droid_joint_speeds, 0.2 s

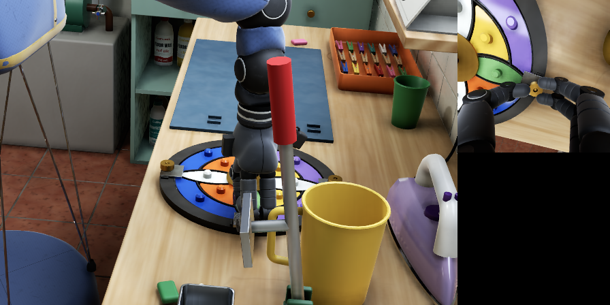R joints 121 57 -136 96 -69 14 -168, 747 -544 863, -1 0 -100, 40 -92 0, 11, tips 0 -18 157, 15 16 159, -15 16 159. Torso joints 613. Base. Camera 869 -1579 1522, -14 88 -46, 98 19 7

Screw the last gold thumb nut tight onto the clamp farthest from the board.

[-0.02, 0.01, 0.03, -0.01, -0.02, -0.01, 0.23, 1.00, 0.000, 0.005, -0.001, 0.000, 0.000, 0.000, 0.000, 0.000, 0.000, 0.000, 0.000, 0.000, 0.00]
